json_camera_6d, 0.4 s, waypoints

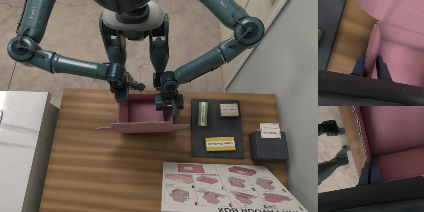R -145 -43 935, 4 33 94, 4 94 -33, 2. L 46 49 922, 4 66 75, -100 5 1, 26. Base. Camera 920, -3 -32 -95
{"right": {"position": [-0.145, -0.043, 0.935], "rotation": [0.998, -0.049, -0.028, 0.037, 0.944, -0.329], "gripper": 0.002}, "left": {"position": [0.046, 0.049, 0.922], "rotation": [0.034, 0.749, -0.662, -0.999, 0.052, 0.008], "gripper": 0.026}, "base": [0.000, 0.000, 0.000]}

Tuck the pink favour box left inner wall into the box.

{"right": {"position": [-0.143, -0.043, 0.937], "rotation": [0.998, -0.058, -0.022, 0.048, 0.946, -0.320], "gripper": 0.000}, "left": {"position": [0.054, 0.049, 0.920], "rotation": [0.032, 0.748, -0.663, -0.999, 0.049, 0.007], "gripper": 0.011}, "base": [0.000, 0.000, 0.000]}
